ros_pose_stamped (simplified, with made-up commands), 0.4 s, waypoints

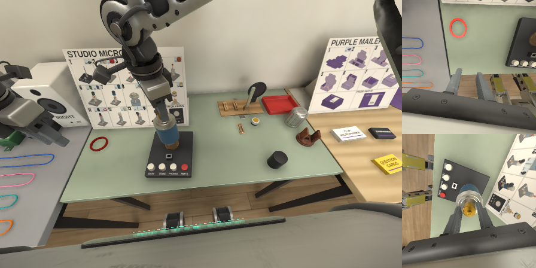R 391 76 198, 0 0 -100, 89 45 0, 33. L 330 340 191, 0 0 -100, -26 -97 0, 32. Base. Head -6 55. Camera 112 -7 477, 57 -6 -82, -10 -99 0
right_pose: {position: {x: 0.3912, y: 0.0765, z: 0.1985}, orientation: {x: -0.523, y: -0.852, z: -0.001, w: 0.001}}
right_gripper: {position: 0.0330}
left_pose: {position: {x: 0.3297, y: 0.3403, z: 0.1912}, orientation: {x: 0.992, y: -0.130, z: 0.001, w: 0.002}}
left_gripper: {position: 0.0323}
base: {forward: 0.0000, left: 0.0000, turn_left: 0.000}
head: {pan: -0.105, tilt: 0.960}

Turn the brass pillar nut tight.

right_pose: {position: {x: 0.3914, y: 0.0763, z: 0.1992}, orientation: {x: -0.079, y: -0.997, z: -0.002, w: -0.002}}
left_pose: {position: {x: 0.3294, y: 0.3402, z: 0.1907}, orientation: {x: 0.992, y: -0.130, z: 0.001, w: 0.001}}
base: {forward: 0.0000, left: -0.0001, turn_left: 0.000}
